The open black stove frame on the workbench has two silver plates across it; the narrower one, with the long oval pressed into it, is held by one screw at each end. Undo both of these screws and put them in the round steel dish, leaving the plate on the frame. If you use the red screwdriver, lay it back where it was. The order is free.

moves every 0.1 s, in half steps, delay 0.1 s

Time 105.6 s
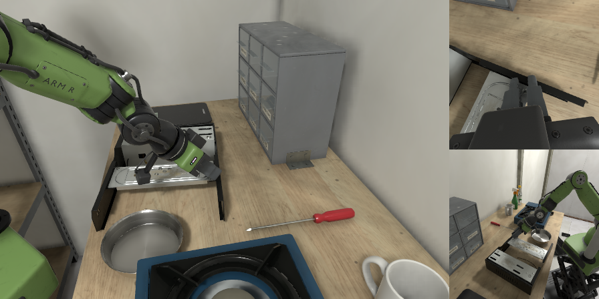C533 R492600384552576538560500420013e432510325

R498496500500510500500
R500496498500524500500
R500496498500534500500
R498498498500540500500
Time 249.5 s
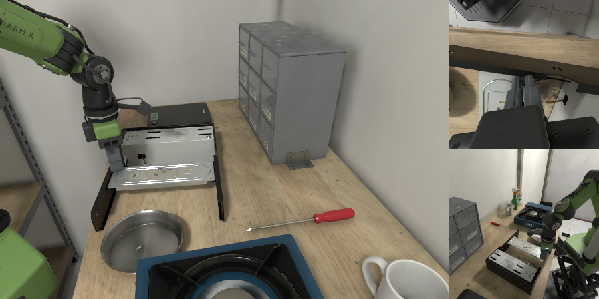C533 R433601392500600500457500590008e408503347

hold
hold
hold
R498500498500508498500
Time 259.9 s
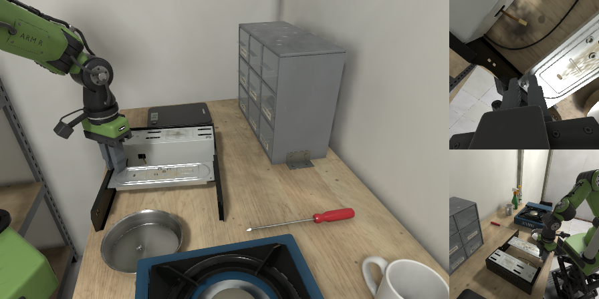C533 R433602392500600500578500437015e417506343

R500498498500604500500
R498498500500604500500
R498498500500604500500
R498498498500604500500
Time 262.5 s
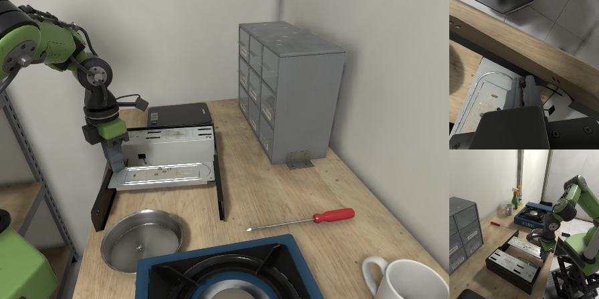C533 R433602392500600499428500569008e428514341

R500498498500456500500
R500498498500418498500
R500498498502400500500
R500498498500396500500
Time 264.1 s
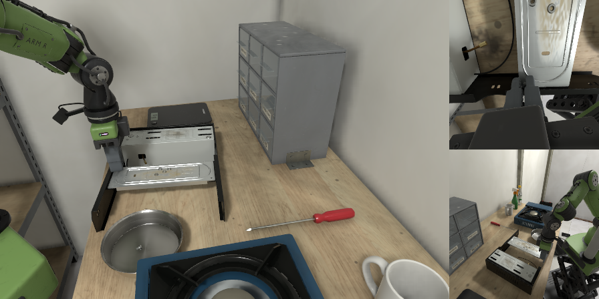C533 R433602392500600500543500410008e418506343

R498500498498394500500
R498500498500396500500
R498500498500396500500
R498500498500396500500
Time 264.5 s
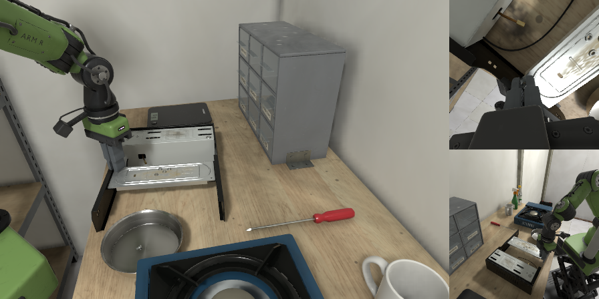C533 R433602392500600500595500467008e415505344

R498500498500396500500
R498500498500394500500
R498500498500394500500
R498500498500396500500
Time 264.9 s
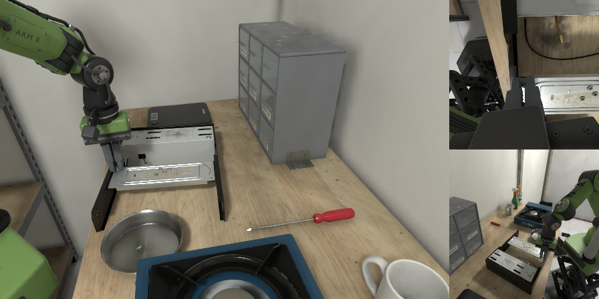C533 R433601392500600500589500545008e413504345

R498500498500396500500
R498500498500396500500
R498500498500396500500
R500500498500396500500
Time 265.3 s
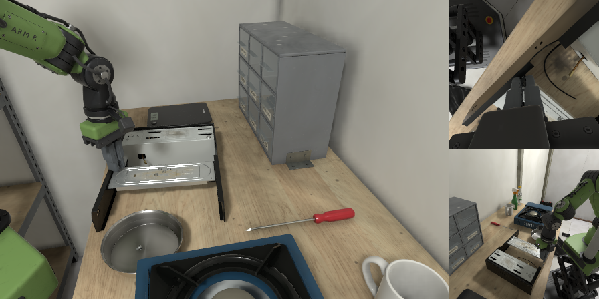C533 R433601392499600500532500595008e410503346

R500500498500396500500e496502504
R498500498500404500500
R498500498500438500500
hold
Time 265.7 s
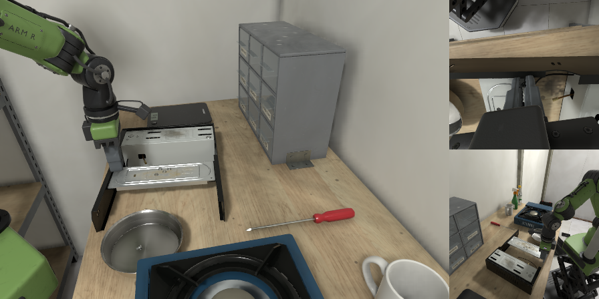C533 R433601392500600499461500592008e409503347

hold
R498500498500500500500
hold
hold
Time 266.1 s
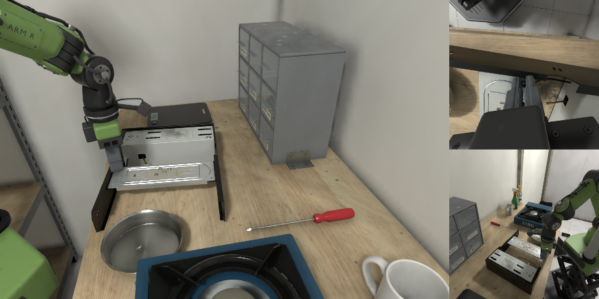C533 R433601392500600499457500590008e409503347

hold
R500498498
R500496498
hold
R498494498
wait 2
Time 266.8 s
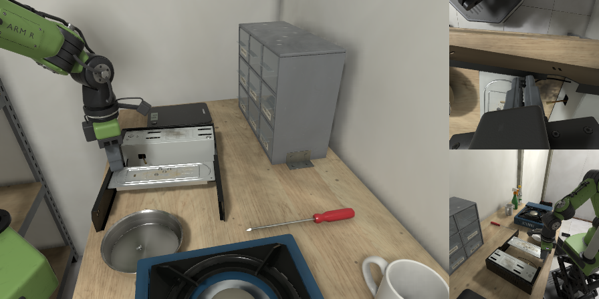C533 R433601392500600499457500590008e409503347

hold
R500492500
R500482500502502498500
R498462500
R498448496500502500500
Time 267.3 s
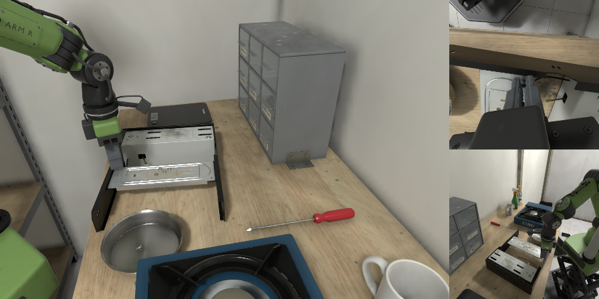C533 R433598392500600500458500591008e407501345

R507452485500512500500
R515468472500526500500
R519486464500534500500
R521496464500536500500
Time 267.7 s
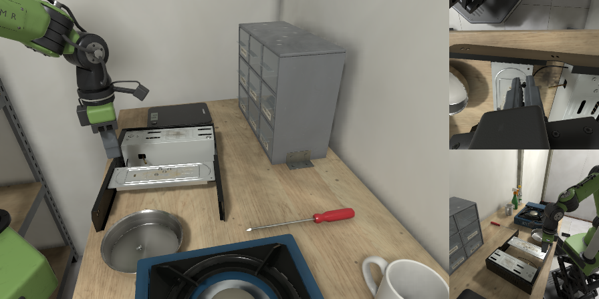C533 R435590389500600500470500595008e406498340

R521502464500536500500
R521502464500534500500
R518502462500534500500
R519500464500536500500
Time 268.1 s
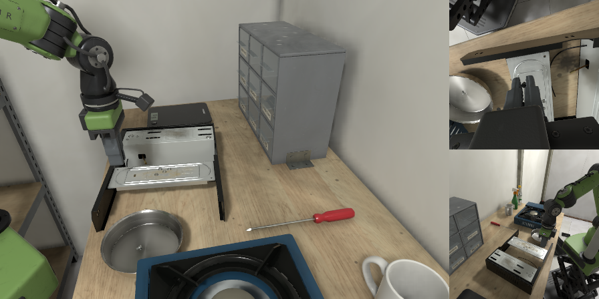C533 R440591381500600500496500600008e408497336

R521502464500536500500
R521502464500534500500
R520502462500536500500
R520500462500536500500
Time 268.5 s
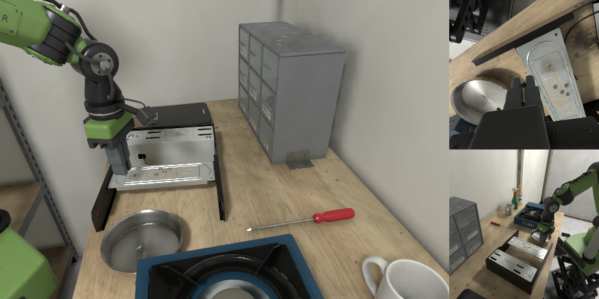C533 R445592373500600500523500597008e409496332

R521500464500536500500
R519502464500536500500
R518502462500536500500
R520502462500534500500
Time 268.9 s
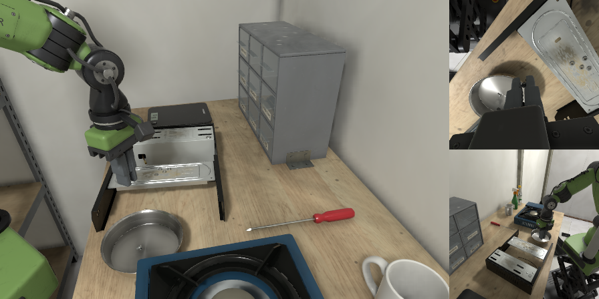C533 R449592365500600500549500587008e411495328

R521502464500534500500
R519502464500536500500
R519500464500536500500
R521502464500536500500
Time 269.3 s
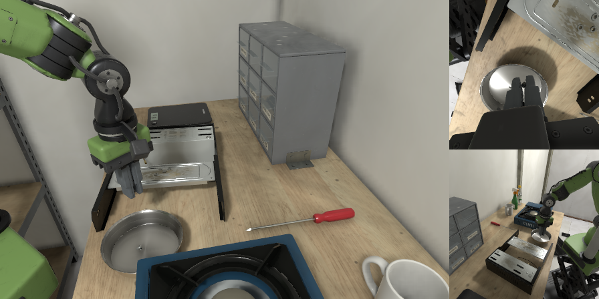C533 R454593357500600500571500571008e413495325

R521508464500534500500
R517516466500532498500
R510532479500520498500
R503546492500508500500
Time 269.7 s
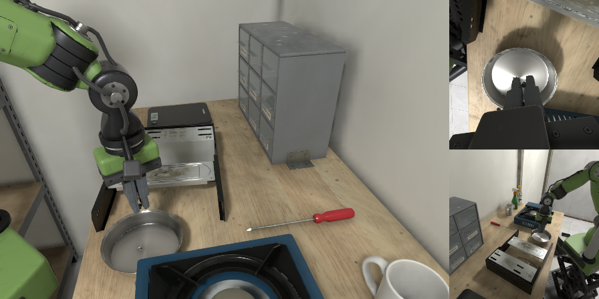C533 R459596350501600500586499552008e416497323

R500534498
hold
R496496498
hold
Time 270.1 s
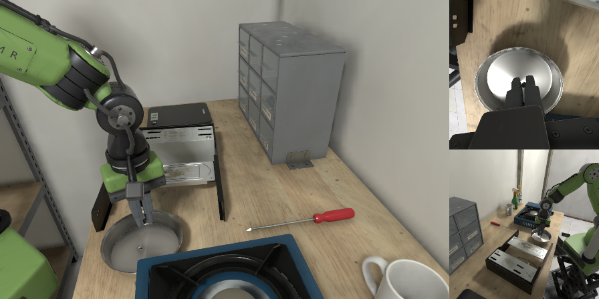C533 R459602350500600500587500550008e419499324

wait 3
R498498500
hold
hold
R498520500
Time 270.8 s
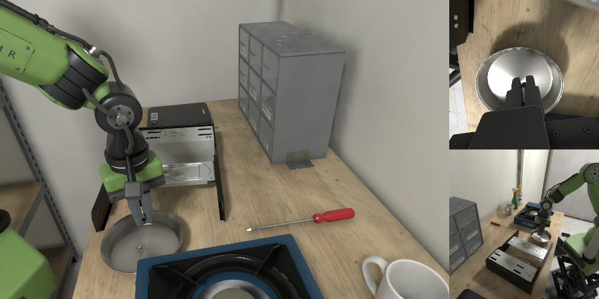C533 R459602350500600500586500550008e419499324

R498542500
R498542500
R498530498
R498518498
